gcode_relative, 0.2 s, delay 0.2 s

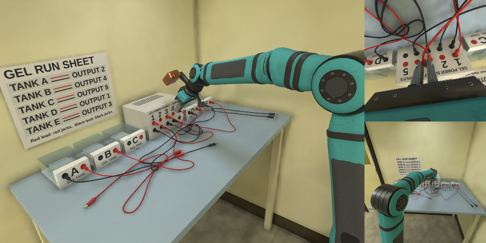R 780 -371 130, 62 -10 -78, 16 99 0, 11. Camera 259 506 505, 46 -80 -40, -88 -47 -7

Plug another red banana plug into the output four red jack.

G91 G1 X1.1 Y-1.5 Z-1.9 A-0.3 B0.1 C-0.5 S0.0
